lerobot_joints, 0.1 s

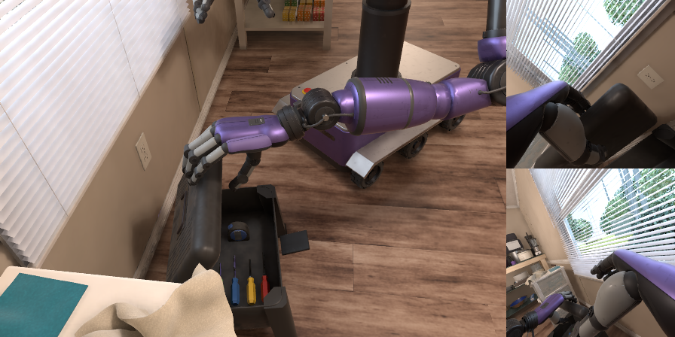R joints 6 21 -28 144 -1 -51 77, 617 -57 749, 40 79 -46, 91 -32 25, 168, tips 26 -18 216, 37 182 218, 7 183 219, -22 184 213, -49 181 180. L joints 32 29 -32 94 23 -25 1, 926 232 470, 54 -13 -83, -70 48 -53, 96, tips 27 -21 218, 37 -143 219, 7 -143 219, -22 -143 213, -48 -147 191. Torso joints 218. Camera 1265 979 1264, -38 -61 -69, -81 59 -8
{"right_j1.pos": 6.3, "right_j2.pos": 20.5, "right_j3.pos": -27.8, "right_j4.pos": 144.3, "right_j5.pos": -1.3, "right_j6.pos": -51.2, "right_j7.pos": 76.8, "right_grip.pos": 100, "right_thumb_x.pos": 26.2, "right_thumb_y.pos": -18.5, "right_thumb_z.pos": 216.2, "right_index_x.pos": 36.9, "right_index_y.pos": 182.3, "right_index_z.pos": 218.3, "right_middle_x.pos": 6.9, "right_middle_y.pos": 183.1, "right_middle_z.pos": 219.3, "right_ring_x.pos": -21.9, "right_ring_y.pos": 183.8, "right_ring_z.pos": 212.8, "right_little_x.pos": -49.1, "right_little_y.pos": 180.7, "right_little_z.pos": 180.0, "left_j1.pos": 31.8, "left_j2.pos": 28.8, "left_j3.pos": -32.1, "left_j4.pos": 93.5, "left_j5.pos": 23.5, "left_j6.pos": -25.4, "left_j7.pos": 1.3, "left_grip.pos": 57, "left_thumb_x.pos": 26.6, "left_thumb_y.pos": -21.0, "left_thumb_z.pos": 217.7, "left_index_x.pos": 36.6, "left_index_y.pos": -143.1, "left_index_z.pos": 219.4, "left_middle_x.pos": 7.1, "left_middle_y.pos": -143.0, "left_middle_z.pos": 219.2, "left_ring_x.pos": -21.9, "left_ring_y.pos": -143.0, "left_ring_z.pos": 212.8, "left_little_x.pos": -48.3, "left_little_y.pos": -147.4, "left_little_z.pos": 191.3, "t1.pos": 218.2}

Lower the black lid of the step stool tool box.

{"right_j1.pos": 6.2, "right_j2.pos": 20.4, "right_j3.pos": -27.9, "right_j4.pos": 144.3, "right_j5.pos": -1.6, "right_j6.pos": -51.3, "right_j7.pos": 76.8, "right_grip.pos": 100, "right_thumb_x.pos": 26.1, "right_thumb_y.pos": -18.5, "right_thumb_z.pos": 216.2, "right_index_x.pos": 36.9, "right_index_y.pos": 182.3, "right_index_z.pos": 218.3, "right_middle_x.pos": 6.9, "right_middle_y.pos": 183.1, "right_middle_z.pos": 219.3, "right_ring_x.pos": -21.9, "right_ring_y.pos": 183.8, "right_ring_z.pos": 212.8, "right_little_x.pos": -49.1, "right_little_y.pos": 180.7, "right_little_z.pos": 180.0, "left_j1.pos": 26.9, "left_j2.pos": 30.9, "left_j3.pos": -30.9, "left_j4.pos": 94.3, "left_j5.pos": 23.8, "left_j6.pos": -19.4, "left_j7.pos": 1.1, "left_grip.pos": 57, "left_thumb_x.pos": 26.7, "left_thumb_y.pos": -20.9, "left_thumb_z.pos": 217.7, "left_index_x.pos": 36.6, "left_index_y.pos": -142.7, "left_index_z.pos": 219.4, "left_middle_x.pos": 7.1, "left_middle_y.pos": -141.9, "left_middle_z.pos": 219.2, "left_ring_x.pos": -21.9, "left_ring_y.pos": -142.5, "left_ring_z.pos": 212.8, "left_little_x.pos": -48.3, "left_little_y.pos": -147.4, "left_little_z.pos": 191.3, "t1.pos": 218.2}
